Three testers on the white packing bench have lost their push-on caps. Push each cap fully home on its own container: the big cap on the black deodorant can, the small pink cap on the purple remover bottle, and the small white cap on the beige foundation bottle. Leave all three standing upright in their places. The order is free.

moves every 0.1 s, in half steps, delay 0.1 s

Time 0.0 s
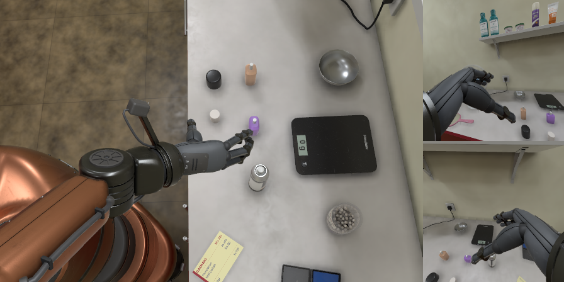C570 R493647307521568571596499473081t513490603i518589604m503590605r489590602e427572227 L431662406569556455429542444080t513510603i518411604m503411605r489410602e348596371

hold
Rm500499500
Ri498500500m500484499r500491501
Ri496500500m500463488r500464495
Ri496500500m501452468r502446473
Ri497500500m502463463r502455456
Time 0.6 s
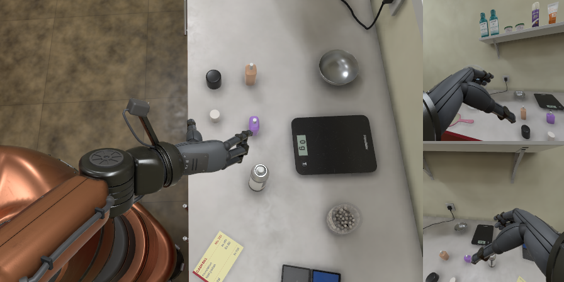C570 R493647307521568571596499473074t513490603i515589604m503563600r489567602e427572227 L431662406569556455429542444080t513510603i518411604m503411605r489410602e348596371

Rm502483472r502478460
Rr501496477
Rm500498494
Rt500501500i500499500m500500496r500501497
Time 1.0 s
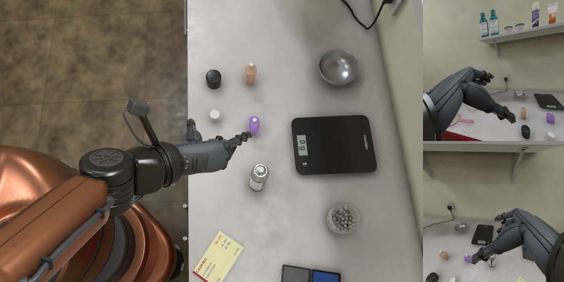C570 R493647307521568571596499473061t513490603i513589604m505537566r492533557e427572227 L431662406569556455429542444080t513510603i518411604m503411605r489410602e348596371

R501512504t500511501i500489501
R503534510498498501500t500514501i500487501r500500499
R505560517496496501500t500509502i500492502m500500499
R507582521496496501500t500519500i500481500m500500497r500500498
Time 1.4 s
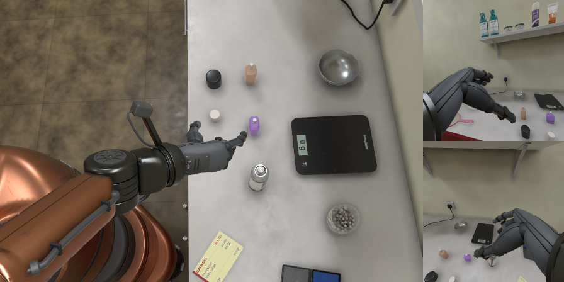C570 R493650308520568571597499474048t513498604i513579605m505537563r491534556e429572230 L431662405569556455429542444080t513510603i518411604m503411605r489410602e348596371

R505596522496496501500t500506500i500493500m500500499r500500499
R503604522496496499500t501518498i501482498m500500498r500500499
R500606519496496499500t500494499i500508499m500500501r500500501
R497606518496496501500
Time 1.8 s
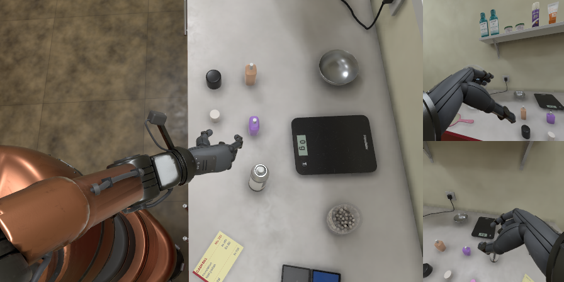C570 R494674313517571568597498478024t513514605i513563605m505537561r492534554e441575252 L432663406569556455429542444080t513510603i518411604m503411605r489410602e348596371

R495604516494496502500
R492604515494496502500m500500501
R492606513496496501500
R488606510496496501500
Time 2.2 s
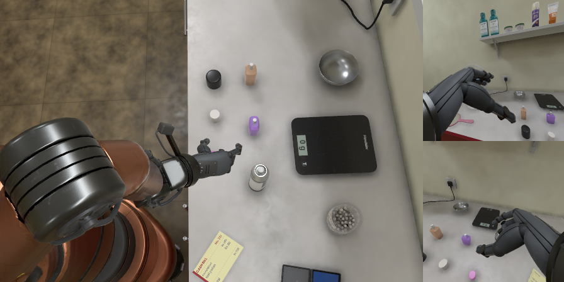C570 R493694316514573567598499480038t513505604i513574605m505537562r492534555e456589272 L432663406569556455429542444080t513510603i518411604m503411605r489410602e348596371

R486606509496496499500
R484606509496494499500
R482600508494494502500
R480594504494496502500
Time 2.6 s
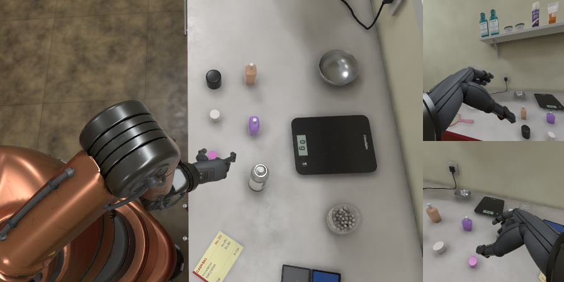C570 R489721319511576565599499485039t513504604i513574605m505537562r492534555e466610287 L432663406569556455429542444080t513510603i518411604m503411605r489410602e348596371

R479576500496496501500
R479554498496496501500
R485530498
R493510498
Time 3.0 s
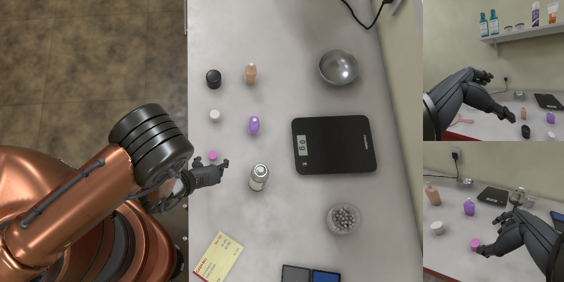C570 R484736319508578563599500487039t513504604i513574605m505537562r492534555e469627293 L432663406569556455429542444080t513510603i518411604m503411605r489410602e348596371

hold
hold
hold
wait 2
R500514506t500507500i500493500e495514512
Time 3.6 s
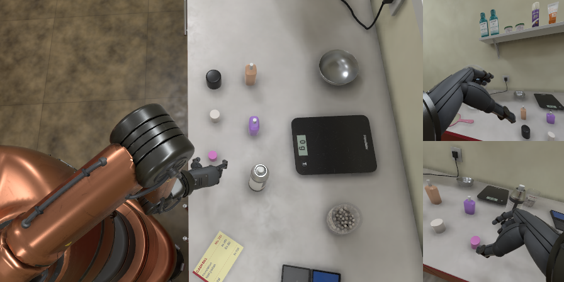C570 R484737319508578562599500487039t513504604i513574605m505537562r492534555e469628294 L432663406569556455429542444080t513510603i518411604m503411605r489410602e348596371

R501530516
R503540522
R503546524t500504500i500495500
R503542522t500504500i500495500
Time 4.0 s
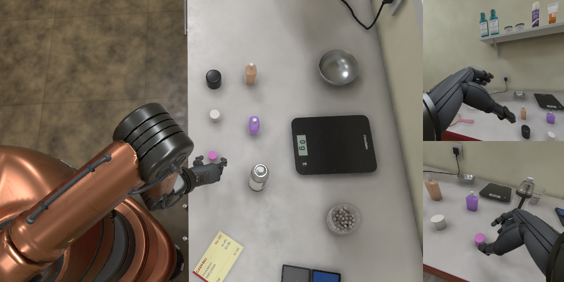C570 R485744322508578562599500487029t513511604i513568605m505537562r492534555e468634297 L432663406569556455429542444080t513510603i518411604m503411605r489410602e348596371

R502534518
R500524513t500504500i500495500
R500516508t500504500
Rt500504500i500496500
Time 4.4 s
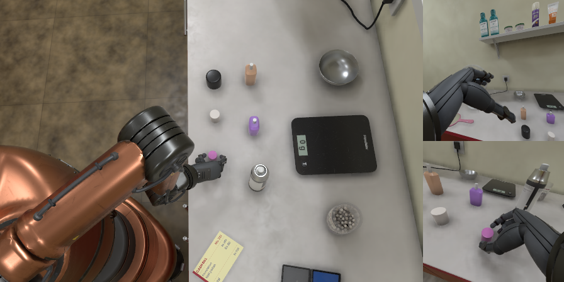C570 R485751326508578562599500487022t513515604i513562605m505537562r492534555e468641299 L432663406569556455429542444080t513510603i518411604m503411605r489410602e348596371

Rt500504500i500496500
Rt500504500
Rt500504500i500496500
Rt500504500i500496500
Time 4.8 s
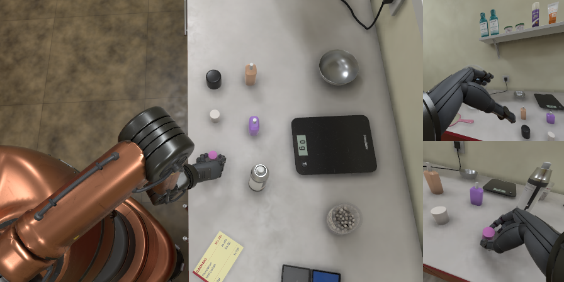C570 R485751326508578562599500487016t513519604i513558605m505537562r492534555e467642299 L432662406569556455429542444080t513510603i518411604m503411605r489410602e348596371

Rt500504500
Rt500501500
Rt500504499i500496499
Rt501508498i501492498m500500497r500500498
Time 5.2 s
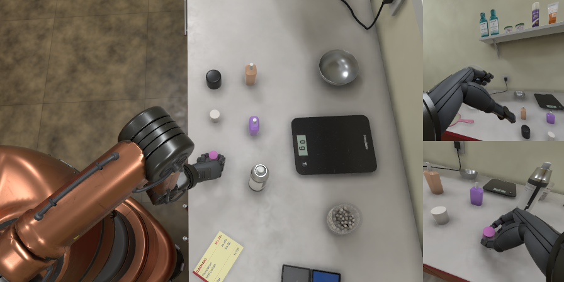C570 R485751326508578562599500487013t513521605i513556605m505537562r492534555e467642299 L432663406569556455429542444080t513510603i518411604m503411605r489410602e348596371

Rt501512497i502488497
Rr500500497
Rt500512497i501488497m500500497
R500498500t501513497r500500498
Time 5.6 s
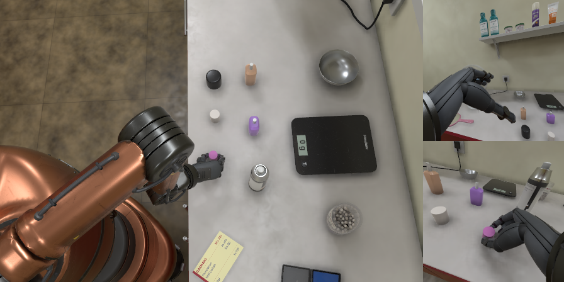C570 R485751326508578562599500487011t513522604i514555605m505537560r492534553e467642299 L432663406569556455429542444080t513510603i518411604m503411605r489410602e348596371

R508484506500502500500m500500497r500500498
R519466513500504500500m500500497r500500498
R536450520500506500500
R551440524500506500500i502488496m500500498r500500498
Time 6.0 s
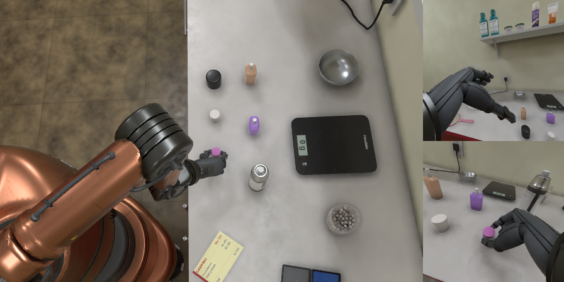C570 R488746328509578562599500485011t513523604i513555605m505537556r492534550e467638299 L432663406569556455429542444080t513510603i518411604m503411605r489410602e348596371

R565440526500506500500m500500498r500501498
R573444525500508500500
R574452523500508500500
R567460521500506500500m500501499r500501499
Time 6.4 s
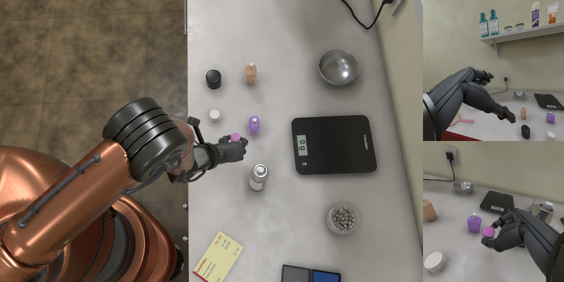C570 R501735333512578562598500481011t513523604i513555605m505537554r492535549e467626295 L432662406569556455429542444080t513510603i518411604m503411605r489410602e348596371

R549474516500506500500
R529486512
R513494507500502500500
R504498501
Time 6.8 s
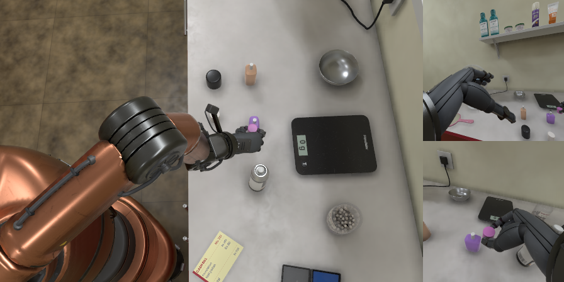C570 R512729337514578561597500477011t513523604i513555605m505538553r492536548e467622294 L432663406569556455429542444080t513510603i518411604m503411605r489410602e348596371

hold
hold
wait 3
R503500516
R506500534
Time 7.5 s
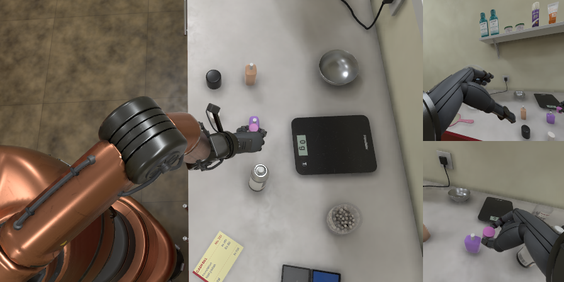C570 R513729337515578561597500477011t513523604i513555605m505538553r492536548e467622294 L432663406569556455429542444080t513510603i518411604m503411605r489410602e348596371

R507500542e482512529
R506502538e483512526
R504508526
R502512512 L499498498
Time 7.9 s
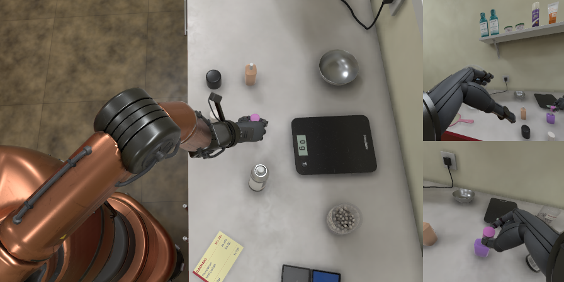C570 R514730345515578561597500477011t513523604i513555605m505538553r492536548e464625299 L432663406569556455429542444080t513510603i518411604m503411605r489410602e348596371

R501516504
R500518500
R500520500
R500520500
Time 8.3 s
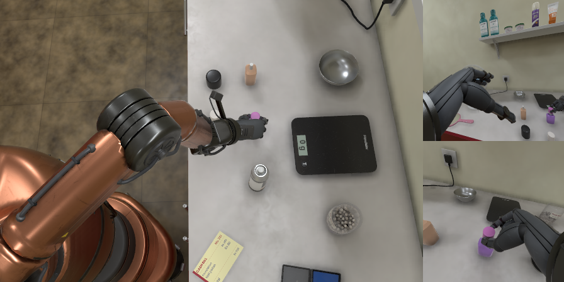C570 R514733347515578561597500477011t513523604i513555605m505538553r492536548e464628300 L432662406569556455429542444080t513510603i518411604m503411605r489410602e348596371

R499516498
R499508498
R500502500
hold
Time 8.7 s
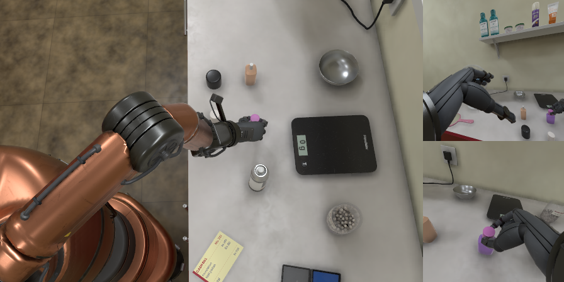C570 R514737347515578561597500477011t513522604i513554605m505538553r492536548e465632300 L432662406569556455429542444080t513510603i518411604m503411605r489410602e348596371

hold
Rt500506499i501494499
R500500500t499500500i500500501
R500496500t500498500i500502500
R500492500t500496500i500504500
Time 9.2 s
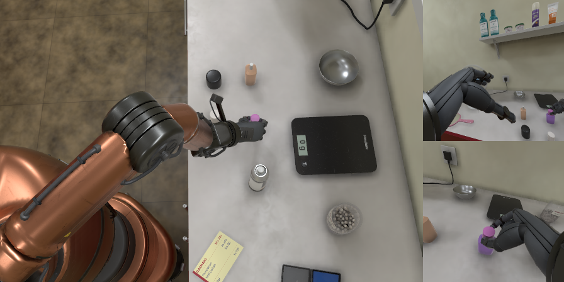C570 R514737347515578561597500477013t513521605i513556606m505538553r492536548e465632300 L431662406569556455429542444080t513510603i518411604m503411605r489410602e348596371

R500478500t500494500i500506499m500499502r500499502
R498464501i500506500m500499505r500499504
R486466502t500497500m500498506r500498505
R476478503m500499506r500499505
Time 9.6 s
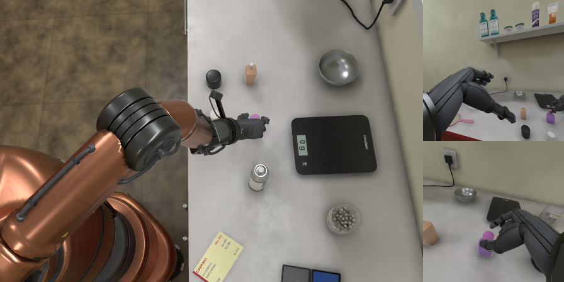C570 R514731347515578561597500477021t513516605i513562605m505537556r492535550e464628300 L432662406569556455429542444080t513510603i518411604m503411605r489410602e348596371

R474492504m500500505r500499504
R478502505
R486508502
R494512500t500501500
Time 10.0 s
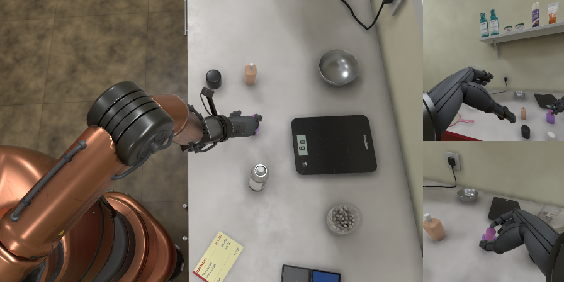C570 R509730348515578561597500477022t513516605i513563605m505536562r492533555e462624301 L431662406569556455429542444080t513510603i518411604m503411605r489410602e348596371

R500514500
R502512499
R499512498
R497514499i499500500
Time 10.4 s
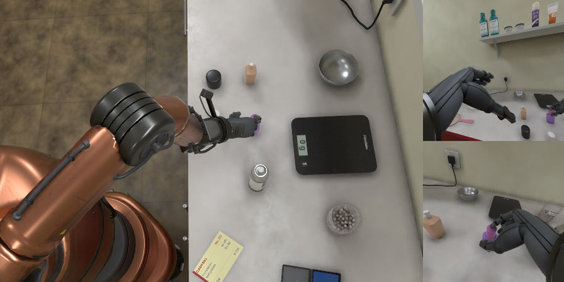C570 R509732348515578561597500477021t513516605i513562605m505537562r492533555e462627302 L431662406569556455429542444080t513510603i518411604m503411605r489410602e348596371

R497516499
hold
R497514499i498500500
R497512499
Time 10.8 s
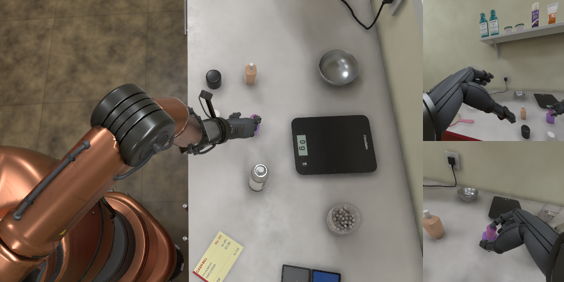C570 R509733348516577561597499476020t513516605i514562605m505537562r492533555e462628302 L431662405569556455429542444080t513510603i518411604m503411605r489410602e348596371

R497502499i497501500
R498490501
R500482500
R501478497
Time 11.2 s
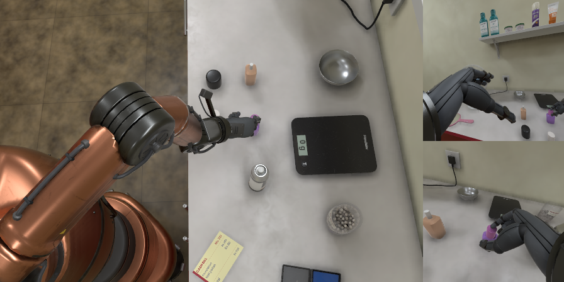C570 R509732348515578561597500477021t513516605i512563605m506537562r492533555e462626302 L432663406569556455429542444080t513510603i518411604m503411605r489410602e348596371

R499486498i501500500
hold
hold
hold
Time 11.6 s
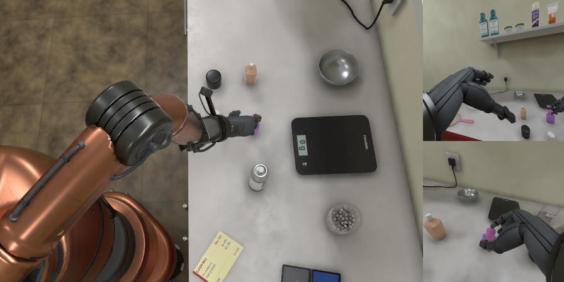C570 R509729348515578561597500477021t513516605i512563605m506537562r492533555e461624301 L431662406569556455429542444080t513510603i518411604m503411605r489410602e348596371

R483490499502496499500t499489500i500510500
R462482499502490499500
R441490500502484499500t500490500i500509500
R425508501504480499500
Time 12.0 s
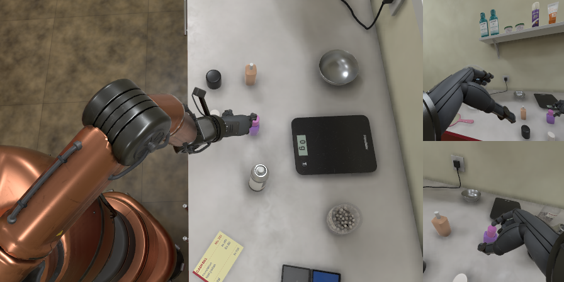C570 R503727348512577562598500481033t512508605i512571605m506537562r492533555e461622300 L432662406569556455429542444080t513510603i518411604m503411605r489410602e348596371

R428530504504478501500
R441546506504478501500
R463546508504482499500
R482538508502486499500
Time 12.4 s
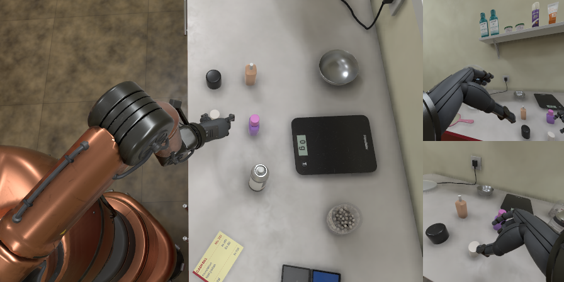C570 R488734349502575566600500497037t513505605i512573605m506537562r492533555e462625301 L431662406569556455429542444080t513510603i518411604m503411605r489410602e348596371

R493520504
hold
hold
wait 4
R499518511t500504500i500495500
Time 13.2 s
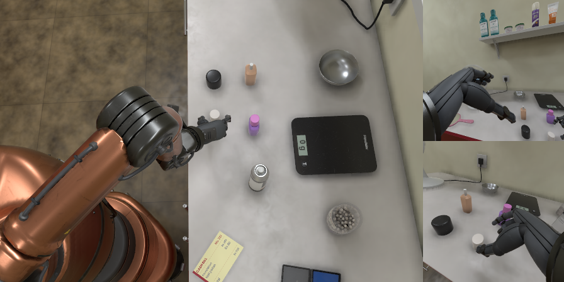C570 R487738350499575566600500502037t513505605i512573605m506537562r492533555e463631302 L432662406569556455429542444080t513510603i518411604m503411605r489410602e348596371

R500538521
R499544523t500504500i500495500
R498542521t500504500i500495500
R498532515i500495500
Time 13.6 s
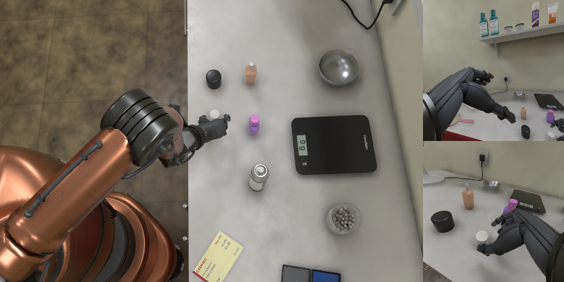C570 R487744353499575566600500502032t513508605i512569605m506537562r492533555e462637304 L432662406569556455429542444080t513510603i518411604m503411605r489410602e348596371

R499520511t500503500i500495500
R499510504t500504500i500495500
Rt500504500i500495500
Rt500504500i500495500
